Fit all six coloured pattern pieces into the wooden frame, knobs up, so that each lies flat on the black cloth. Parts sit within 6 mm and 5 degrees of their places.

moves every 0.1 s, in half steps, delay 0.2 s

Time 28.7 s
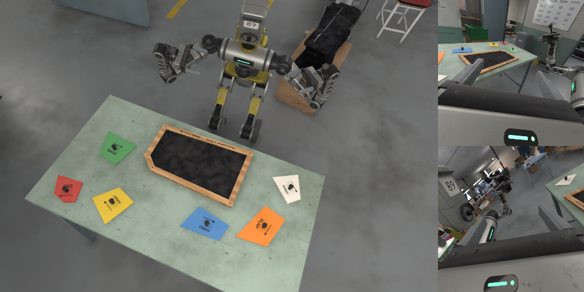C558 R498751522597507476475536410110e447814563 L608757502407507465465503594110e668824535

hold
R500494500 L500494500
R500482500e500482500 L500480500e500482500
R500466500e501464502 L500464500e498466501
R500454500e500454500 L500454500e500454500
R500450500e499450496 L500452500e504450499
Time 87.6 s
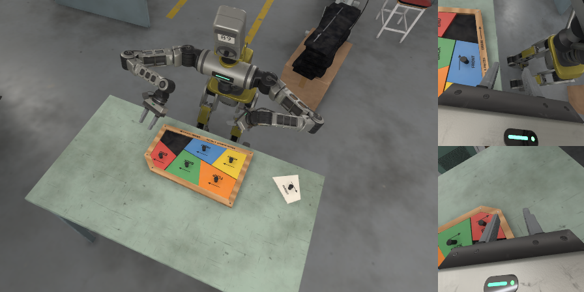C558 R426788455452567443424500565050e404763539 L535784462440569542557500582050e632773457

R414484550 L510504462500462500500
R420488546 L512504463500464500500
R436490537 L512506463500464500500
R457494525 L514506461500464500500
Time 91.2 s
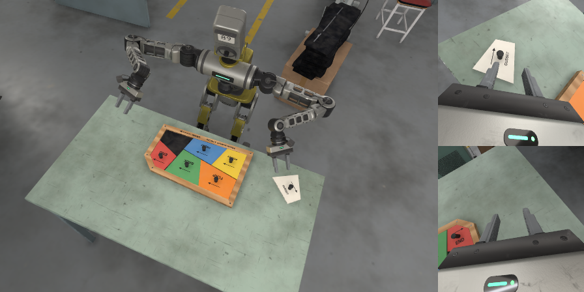C558 R401783469452567443424500565050e404765566 L598802404528567431407500463050e646769476

L535546463500490500500
L519532472
L508518483
hold
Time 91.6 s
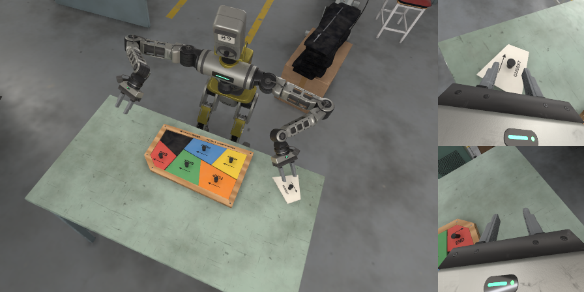C558 R401783469452567443424500565050e404765566 L606810397534567434411500454050e645771475

hold
hold
hold
L512528476
L521550457500500500460
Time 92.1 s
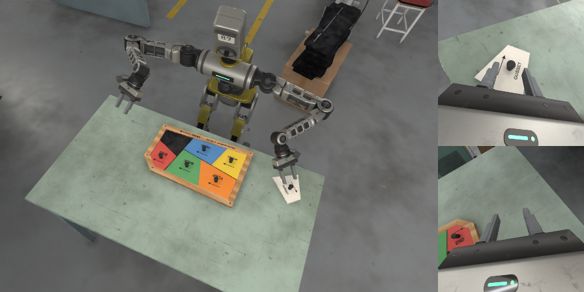C558 R401783469452567443424500565050e404765566 L606811396534567434411500454050e645771475

L516538468502500499460
L505512490500500500460
R500500500 L500500500500500500479
hold
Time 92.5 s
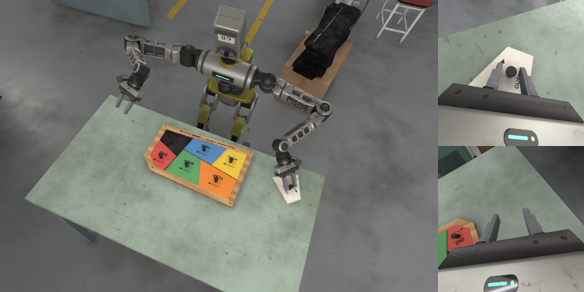C558 R401783469452567443424500565050e404765566 L609818390534567435411500454021e644773473

hold
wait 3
L496478501
L488454503500504500500
L470432511500514500500
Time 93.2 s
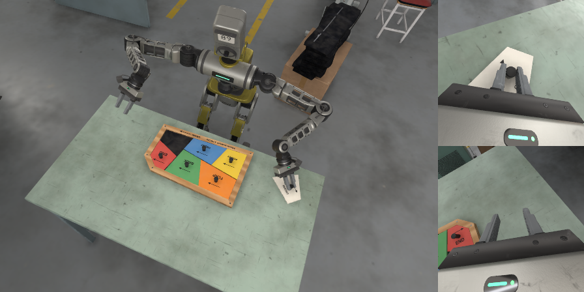C558 R401783469452567443424500565050e404765566 L609818390534567435411500454021e644773473

L450424521500524500500
L433446528500530500500
L423474530500534500500
L418490532498536501500
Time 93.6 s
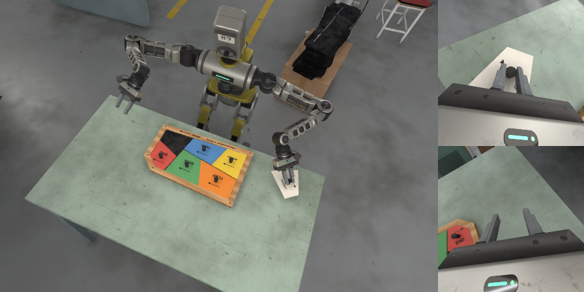C558 R401783469452567443424500565050e404765566 L601803393525567431406500466021e645771474

L416496533498536501500
L418500532500538500500
L418502532500538500500
L418500534500536500500
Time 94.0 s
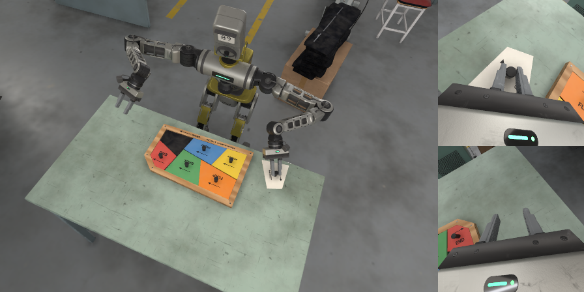C558 R401783469452567443424500565050e404765566 L583801400506567426400500492021e644772472

L418500534500536500500
L418500534500538500500
L418500534500538500500
L418498534500536500500e475512470
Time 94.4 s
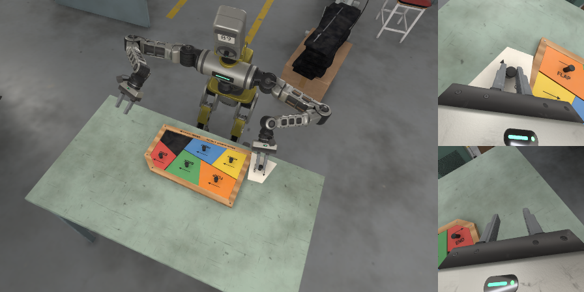C558 R401783469452567443424500565050e404765566 L564801408485567427402500521021e641775468

L416498535501536502500
L418500534500536500500
L421500535502536499500
L419500536500538500500
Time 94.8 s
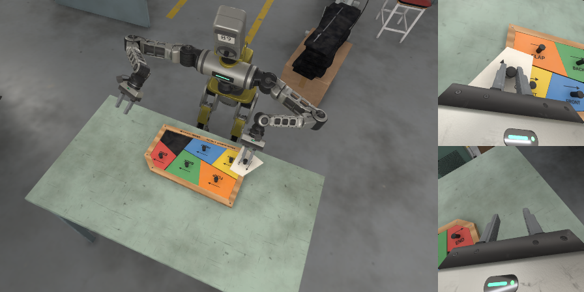C558 R401783469452567443424500565050e404765566 L546801415465567434412500547021e634778461

L418500534500538500500
L418500534500536500500
L419498536501536502500e453512468
L421500535500536500500e451508468
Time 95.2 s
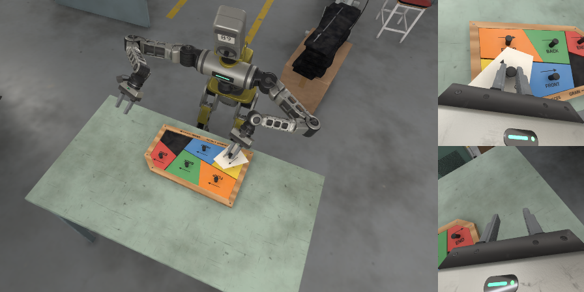C558 R401783469452567443424500565050e404765566 L528801423449567447428501570021e625783453

L421500535500536500500
L421500535500536500500
L421498537500538500500
L421500537500538500500
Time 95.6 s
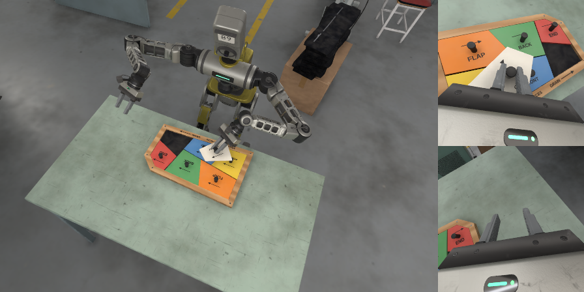C558 R401783469452567443424500565050e404765566 L510802431436567463450500587021e613785446

L421500535501536502500
L421498535501536502500
L421498537500536500500
L421500537500536500500e429496485
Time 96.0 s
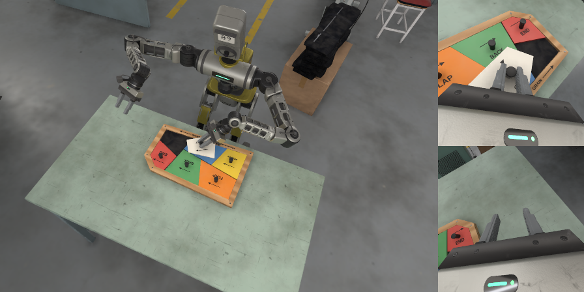C558 R401783469452567443424500565050e404765566 L493802439428567483477500597021e598787441

L421500535500536500500
L423508535500536500500
L425516534500536500500
L439532528500530500500
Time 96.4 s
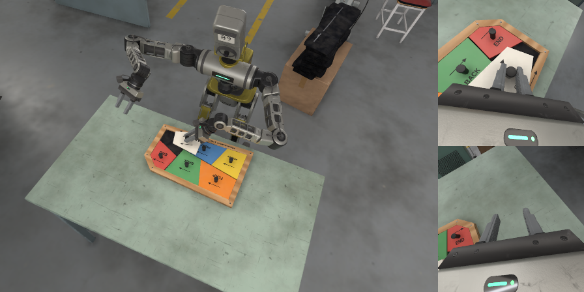C558 R401783469452567443424500565050e404765566 L475802447426568503505500600021e582787439

L456544521500520500500
L477540513500512500500
L491528505
L498514501
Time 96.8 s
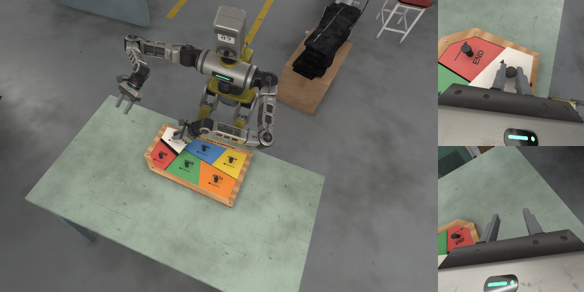C558 R401783469452567443424500565050e404765566 L463810452429568518524499597021e571791440

hold
hold
hold
L500500500499500502500
L500506500
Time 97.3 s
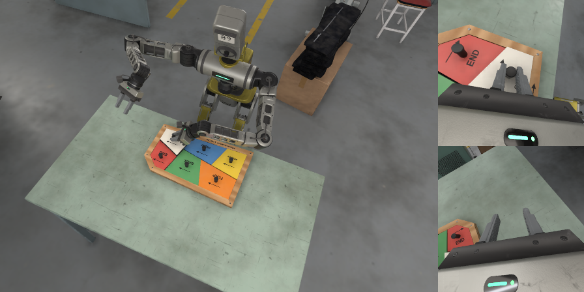C558 R401783469452567443424500565050e404765566 L462812453429568519525500597021e571792441

L500512500
L500512500
L500508500
L500504500
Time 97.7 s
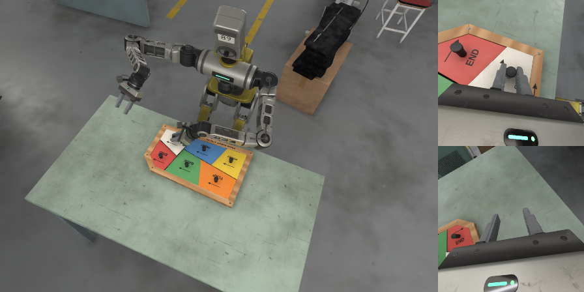C558 R401783469452567443424500565050e404765566 L462814453428567519525500597021e572793441

L500502500
L500502500
hold
hold
L500500500500500500529
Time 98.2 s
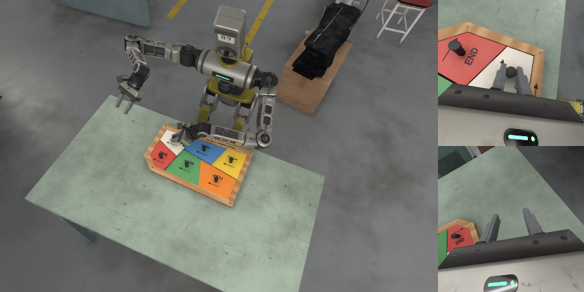C558 R401783469452567443424500565050e404765566 L462815453428567519525500597021e572793441

hold
hold
hold
L508492498
L521478494
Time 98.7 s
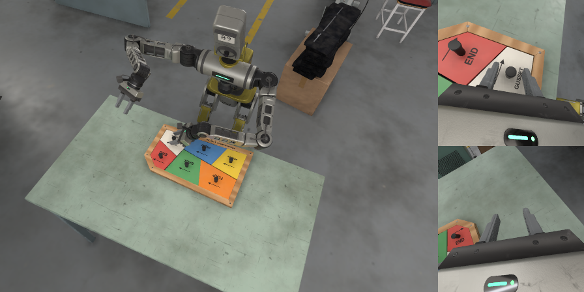C558 R401783469452567443424500565050e404765566 L462815453428567519525500597050e572793441

L538460489
L554442486
L562432491500496500500
L565430500500492500500
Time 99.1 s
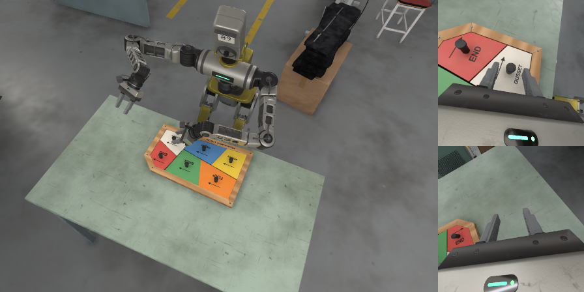C558 R401783469452567443424500565050e404765566 L468808451428567518525500597050e579790439

L563432515502486499500
L562436528502480499500
L559442533500476500500
L557448531500476500500
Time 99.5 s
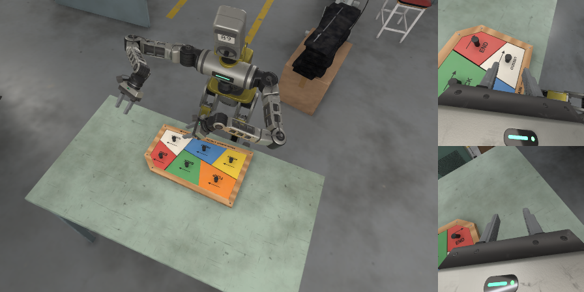C558 R401783469452567443424500565050e404765566 L482793452427567513517500599050e590782438

L548460528500482500500
L532476518500488500500
L517488510502494499500
hold
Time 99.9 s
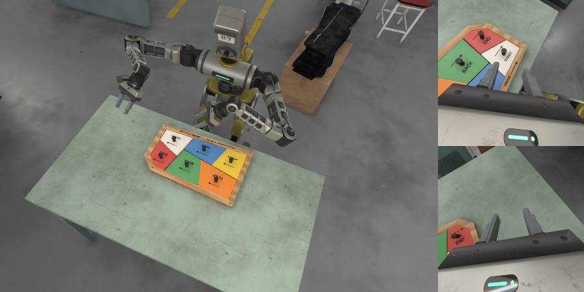C558 R401783469452567443424500565050e404765566 L494783459425567500501501600050e597777439

hold
hold
hold
hold
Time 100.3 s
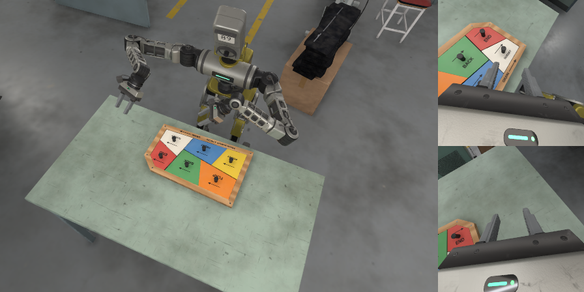C558 R401783469452567443424500565050e404765566 L495782460426567500499500600050e598776439

hold
hold
hold
hold
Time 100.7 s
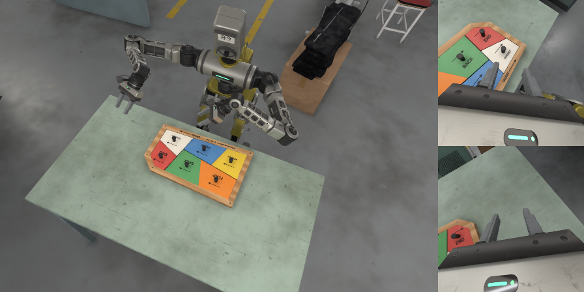C558 R401783469452567443424500565050e404765566 L495782460426567500500500600050e598776439

hold
